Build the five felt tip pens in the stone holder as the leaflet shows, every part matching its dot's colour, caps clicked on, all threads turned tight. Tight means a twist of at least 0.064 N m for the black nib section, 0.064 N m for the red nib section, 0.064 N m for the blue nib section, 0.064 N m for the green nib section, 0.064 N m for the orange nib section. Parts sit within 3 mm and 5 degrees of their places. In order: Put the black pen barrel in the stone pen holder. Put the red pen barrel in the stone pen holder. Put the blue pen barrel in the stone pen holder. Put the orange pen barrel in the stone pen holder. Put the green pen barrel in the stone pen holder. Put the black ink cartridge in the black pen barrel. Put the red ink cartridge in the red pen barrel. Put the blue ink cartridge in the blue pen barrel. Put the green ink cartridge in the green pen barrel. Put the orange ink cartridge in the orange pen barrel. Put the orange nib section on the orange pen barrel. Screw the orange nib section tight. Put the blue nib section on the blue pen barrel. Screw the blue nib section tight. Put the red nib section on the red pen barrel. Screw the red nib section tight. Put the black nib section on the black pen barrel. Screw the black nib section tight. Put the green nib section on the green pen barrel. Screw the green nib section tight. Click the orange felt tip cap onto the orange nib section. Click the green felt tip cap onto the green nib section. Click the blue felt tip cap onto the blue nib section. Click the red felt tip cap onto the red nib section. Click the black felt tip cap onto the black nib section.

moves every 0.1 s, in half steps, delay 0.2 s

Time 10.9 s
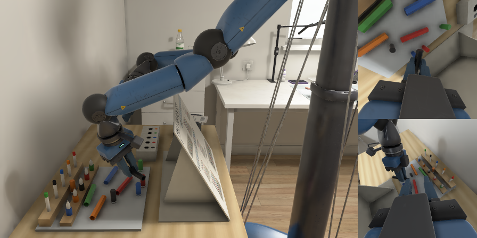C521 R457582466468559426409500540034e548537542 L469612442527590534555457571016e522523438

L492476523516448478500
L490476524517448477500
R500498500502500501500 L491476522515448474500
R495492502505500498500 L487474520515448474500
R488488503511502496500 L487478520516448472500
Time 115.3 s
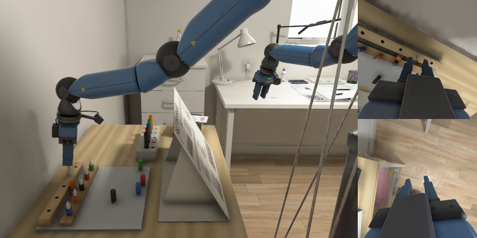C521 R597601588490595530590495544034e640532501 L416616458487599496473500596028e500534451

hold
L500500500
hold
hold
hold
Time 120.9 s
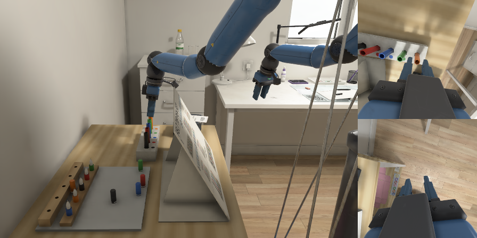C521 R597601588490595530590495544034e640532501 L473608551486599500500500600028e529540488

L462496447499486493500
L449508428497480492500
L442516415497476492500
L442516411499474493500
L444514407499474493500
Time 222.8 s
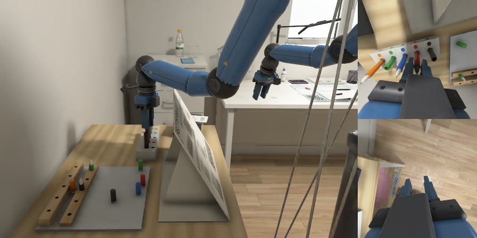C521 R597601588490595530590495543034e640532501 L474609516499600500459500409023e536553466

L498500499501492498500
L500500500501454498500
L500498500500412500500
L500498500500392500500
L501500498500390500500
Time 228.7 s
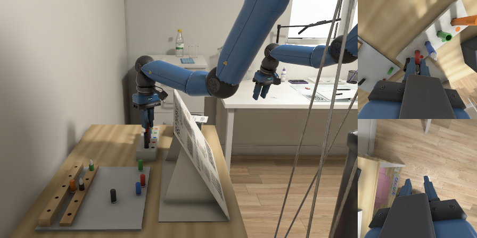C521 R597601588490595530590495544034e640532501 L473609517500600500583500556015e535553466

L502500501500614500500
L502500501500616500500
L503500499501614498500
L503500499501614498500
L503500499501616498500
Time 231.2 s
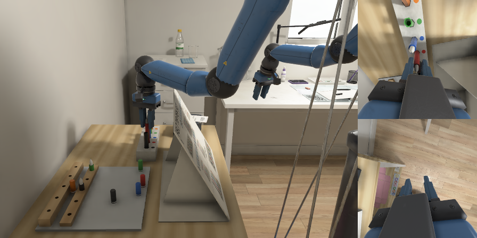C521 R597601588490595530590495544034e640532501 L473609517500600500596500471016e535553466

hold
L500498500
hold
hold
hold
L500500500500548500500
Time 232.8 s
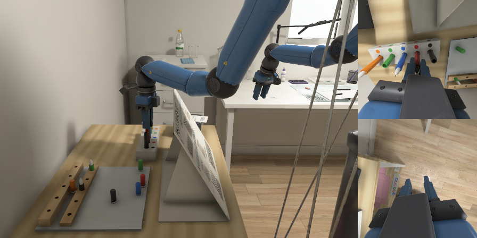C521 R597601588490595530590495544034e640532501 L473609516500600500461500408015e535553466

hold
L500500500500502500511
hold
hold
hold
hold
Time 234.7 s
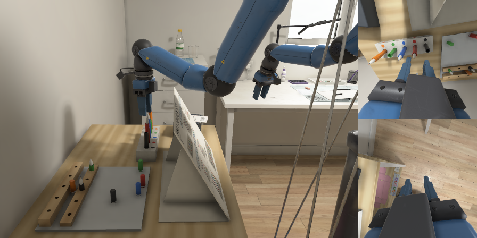C521 R597601588490595530590495544034e640532501 L471594514501600498473498404034e532551467

L464502455491436500500
L463502453491438500500
L462502450491436500500
L464504451492436503500
L463506448492436503500
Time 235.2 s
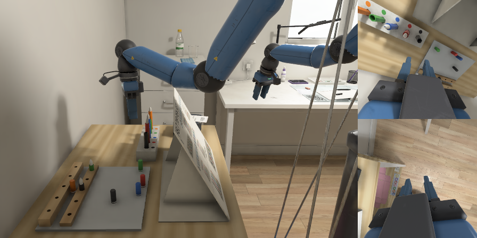C521 R597601588490595530590495544034e640532501 L461594502506599492532490406034e525548466

L464508446492436503500
L462506445494438504500
L465508445494438504500
L466510443494436504500
L467512441494436504500
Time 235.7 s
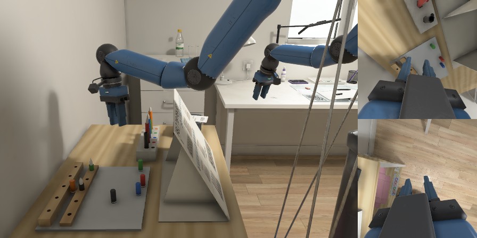C521 R597601588490595530590495544034e640532501 L449597486511599490584486448034e516545461

L470514440496436504500
L471514441496436504500
L470516440495436506500
L472520439495436506500
L477522439496436507500
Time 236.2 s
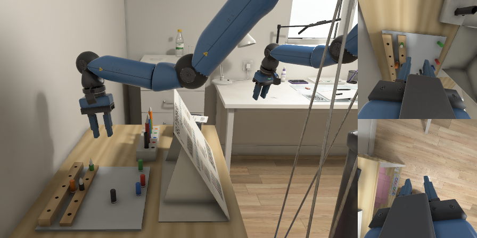C521 R597601588490595530590495544034e640532501 L440600470513599493599488507034e510542454

L476524441497438510500
L477526444498438513500
L479528445500438513500
L482532446503440513500
L484534452501446512500
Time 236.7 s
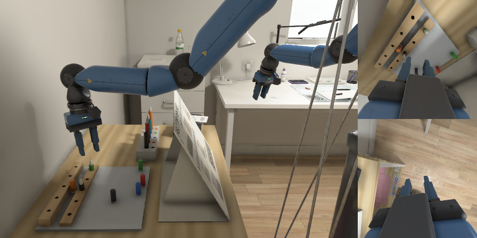C521 R597601588490595530590495544034e640532501 L433608453507600497577496564034e509542447

L490534466500462509500
L495528479502478505500
L497516492
hold
hold
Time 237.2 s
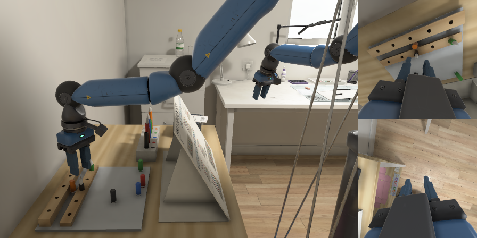C521 R597601588490595530590495544034e640532501 L431616444501600500549500587034e509542443

hold
hold
L501516498
L500532500499500502500
L498540499
L498542499
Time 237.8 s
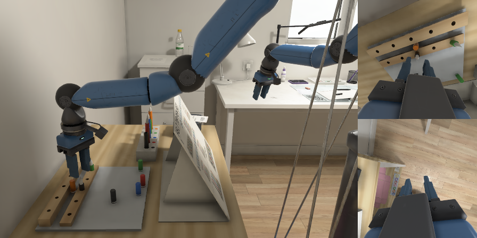C521 R597601588490595530590495544034e640532501 L430619443500600500549500587034e508541443

L500538500
L500530500
L501518498
hold
L500498500
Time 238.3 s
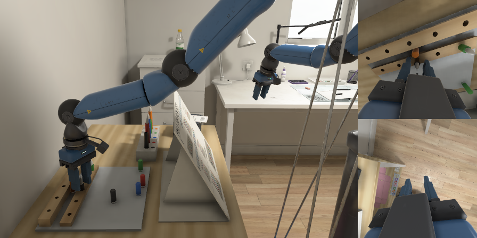C521 R597601588490595530590495544034e640532501 L430629444500600500549500587034e503537443

L502498501500500500466
hold
hold
hold
hold
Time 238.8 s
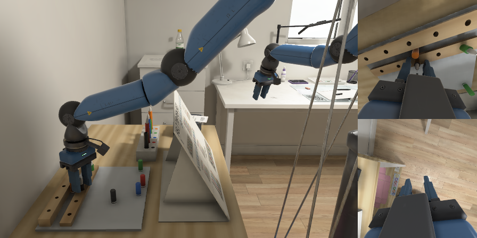C521 R597601588490595530590495544034e640532501 L430629443500600500549500587034e503537443

hold
L500496500
L500482500
L501466503
L507454517498502495500
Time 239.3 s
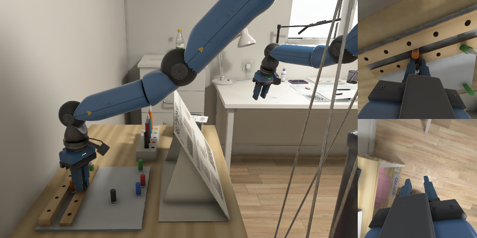C521 R597601588490595530590495544034e640532501 L430629443500600500549500587015e504538443

L515448537496506491500
L521446557493510487500
L529446572492510485500
L531446581491510487500
L536448581492512489500
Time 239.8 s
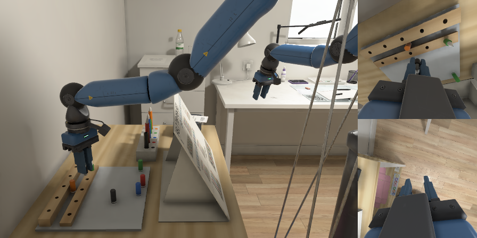C521 R597601588490595530590495543034e640532501 L433616451505600497553500585015e508541447

L538448580494512490500
L544450578495510493500
L548456578496512498500
L550462579498512499500
L555470579499512502500
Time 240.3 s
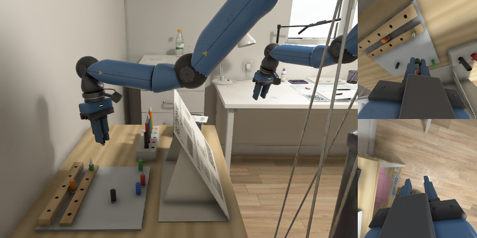C521 R597601588491595530590495543034e640532501 L444601475513598488562502578015e514544459

L559478579502514505500
L568496574507514508500
L571510569513514509500
L568524556515512510500
L562534542516510508500
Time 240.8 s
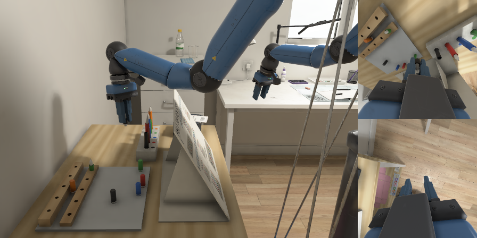C521 R597601588491595530590495543034e640532501 L459595495507599488571504571015e525549464

L543536526513508504500
L522530513508504502500
L506518505
hold
hold
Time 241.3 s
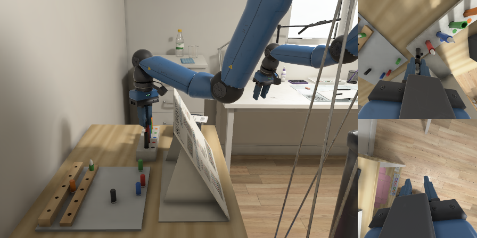C521 R597601588490595530590495544034e640532501 L473604505500600500576500565015e538555460

L501498498
hold
L503506499
L503512499
L500514500
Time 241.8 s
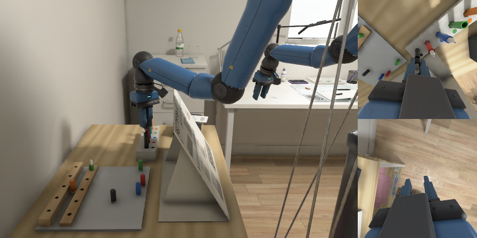C521 R597601588490595530590495544034e640532501 L473604505500600500576500565015e538555460

L500512500
L500510500
L500510500
L500506500
hold
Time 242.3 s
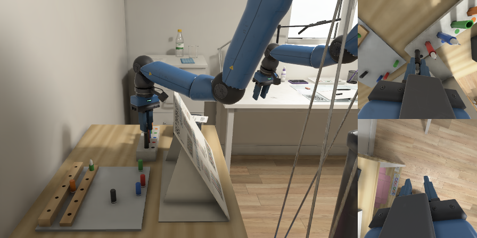C521 R597601588490595530590495544034e640532501 L473608505500600500576500565015e539555460

hold
hold
L499500502
hold
hold
L500502500
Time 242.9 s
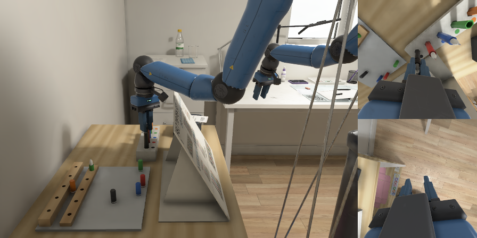C521 R597601588490595530590495544034e640532501 L473607505500600499576500565015e539555460

L500500500500500500500
hold
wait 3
L500502500502548501500
L501506498502596501500
L501506498502612501500
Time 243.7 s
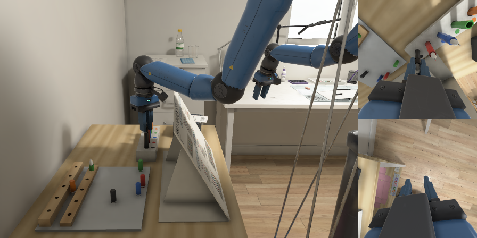C521 R597601588490595530590495544034e640532501 L473607505500600499579500561015e538555460

L500506500500614500500
L500506500498616499500
L502506501499616497500
L502506501501614498500
L502506501501614498500
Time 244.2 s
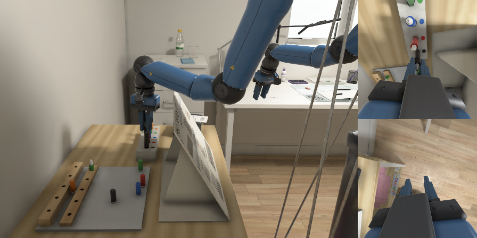C521 R597601588490595530590495544034e640532501 L473608505499600500591501459015e539555460

L503506499500614500500
L503506499500614500500
L503506499499616497500
L503506499499608497510
L503506499499566497508
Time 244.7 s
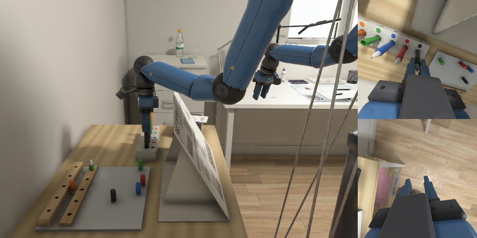C521 R597601588490595530590495544034e640532501 L473608505499600500507500400015e539555460

L503506499500522500500
L503506499500504500500
hold
hold
L500498500501492498500
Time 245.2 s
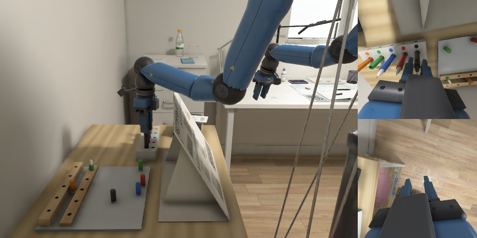C521 R597601588490595530590495543034e640532501 L473609505499600500466500406023e539555460

L500496500500454500500
L499494497500412500500
L501494498500394500500
L500498500500390500500
L500500500500392500500
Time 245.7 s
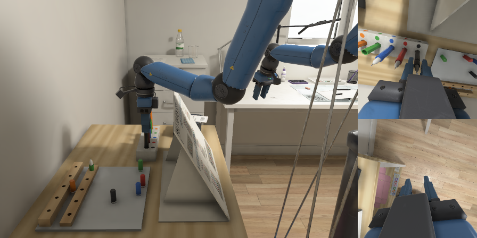C521 R597601588490595530590495544034e640532501 L473608505500600500511500401023e539555460

L500500500500392500500
L500498500500390500500
L500498500500390500500
L500500500500392500500
L500500500500392500500
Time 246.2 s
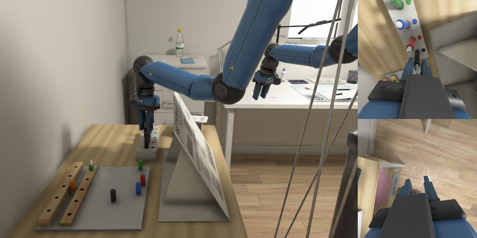C521 R597601588490595530590495544034e640532501 L473608505500600500595500470023e539555460

L500500500500390500500
L500498500500396500484
L500498500500426500500
L500500500500460500500
L501500498500482500500
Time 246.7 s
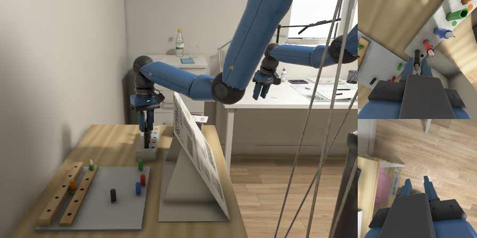C521 R597601588490595530590495544034e640532501 L473608505500600500583500555023e539555460

hold
hold
hold
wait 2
L500500500500548500500
L500500500500598500500
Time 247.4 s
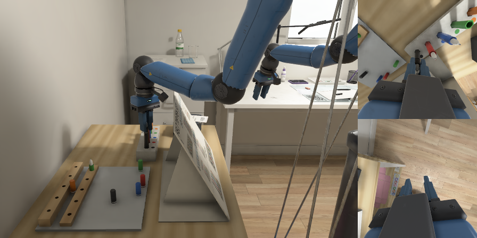C521 R597601588490595530590495544034e640532501 L473608505500600500576500565015e539555460

L500500500500612500500
L500500500500612500500
L500500500500614500500
L500500500500614500500
L500500500500614500500
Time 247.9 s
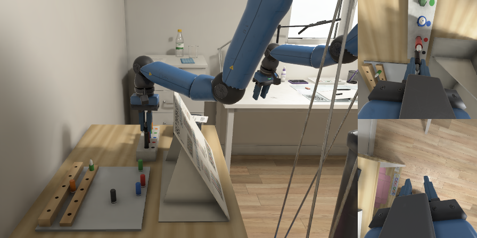C521 R597601588490595530590495544034e640532501 L473608505500600500595500469015e539555460

L502500501500614500500
L502500501500614500500
L501500498501614498500
L501500498501614498500
L502500501500606500510
